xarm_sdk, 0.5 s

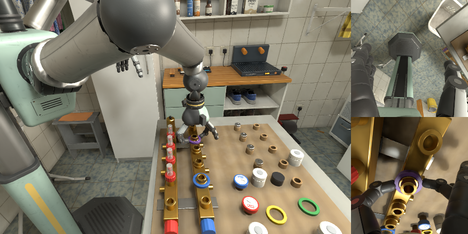R 378 -460 60, 0 1 -100, 94 -34 0, 43, tips 0 -33 129, 23 91 138, 0 28 130, -23 83 143. L 408 -47 239, 0 0 -100, 0 -100 0, 126, tips 0 76 145, 23 -74 147, 0 -74 147, -23 -74 147. Base. Camera -35 -788 482, 60 61 -52, 70 -72 -4
right.set_servo_cartesian([377.7, -460.1, 59.7, 179.9, -0.4, 70.2])
right.set_gripper_position(290)
right.move_thumb(0.0, -32.7, 129.0)
right.move_index(23.0, 91.3, 138.5)
right.move_middle(0.0, 28.0, 130.4)
right.move_ring(-23.0, 82.8, 142.9)
left.set_servo_cartesian([408.4, -47.0, 238.6, -179.9, 0.1, 0.0])
left.set_gripper_position(850)
left.move_thumb(0.0, 75.7, 144.9)
left.move_index(23.0, -74.1, 146.5)
left.move_middle(0.0, -74.1, 146.5)
left.move_ring(-23.0, -74.1, 146.5)
base.move(0.0, 0.0, 0.0)

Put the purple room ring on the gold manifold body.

right.set_servo_cartesian([377.6, -460.2, 59.8, 179.8, -0.4, 70.2])
right.set_gripper_position(354)
right.move_thumb(0.0, -35.7, 133.7)
right.move_index(23.0, 93.3, 137.5)
right.move_middle(0.0, 33.4, 132.7)
right.move_ring(-23.0, 86.8, 140.9)
left.set_servo_cartesian([408.5, -47.1, 238.7, -179.8, 0.1, 0.0])
base.move(0.0, 0.1, 0.0)
